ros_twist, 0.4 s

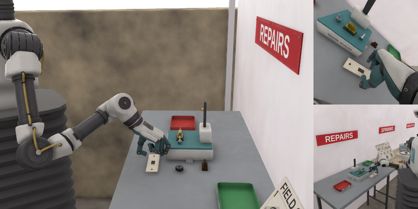R 379 -367 34, 1 0 -100, 83 -56 1, 29, tips 15 17 109, 16 77 110, 6 44 73, -10 40 66, -21 39 59. Base. Camera -153 -1356 591, 46 83 -31, 87 -49 -2

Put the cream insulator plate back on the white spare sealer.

twist: {linear: {x: -0.001, y: 0.001, z: -0.023}, angular: {x: 0.00, y: 0.00, z: 0.00}}
gripper: {position: 0.025}
thumb: {thumb_x: 0.000, thumb_y: 0.002, thumb_z: -0.006}
index: {index_x: 0.001, index_y: -0.003, index_z: -0.007}
middle: {middle_x: 0.000, middle_y: 0.000, middle_z: 0.000}
ring: {ring_x: 0.001, ring_y: 0.000, ring_z: -0.001}
little: {little_x: 0.000, little_y: 0.000, little_z: 0.001}
cmd_vel: {linear: {x: 0.000, y: 0.000}, angular: {z: 0.000}}
